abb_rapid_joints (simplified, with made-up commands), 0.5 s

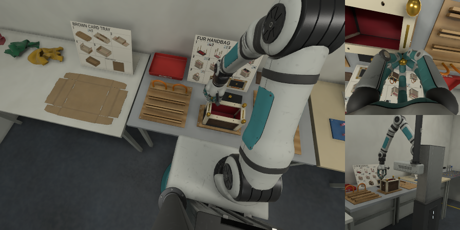R joints -12 33 123 -1 24 -33, 479 90 155, 1 -1 -100, 70 72 0, 14, tips 0 -15 146, 15 -5 146, 10 13 146, -9 12 146, -14 -4 146. Torso joints 874. Base. Camera -1 201 938, 38 9 -92, 24 -97 0
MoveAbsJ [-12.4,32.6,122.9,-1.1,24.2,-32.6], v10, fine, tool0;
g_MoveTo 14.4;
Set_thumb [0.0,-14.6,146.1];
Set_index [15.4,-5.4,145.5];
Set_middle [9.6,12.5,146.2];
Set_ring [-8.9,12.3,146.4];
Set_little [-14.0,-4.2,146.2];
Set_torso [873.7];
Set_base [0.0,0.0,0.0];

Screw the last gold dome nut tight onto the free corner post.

MoveAbsJ [-12.6,32.8,122.7,-1.6,24.5,28.0], v10, fine, tool0;
g_MoveTo 0.0;
Set_thumb [0.0,3.3,135.1];
Set_index [-6.7,5.3,129.5];
Set_middle [-6.6,-10.0,127.4];
Set_ring [9.7,-7.4,128.6];
Set_little [11.0,0.1,129.2];
Set_base [0.0,0.1,0.0];
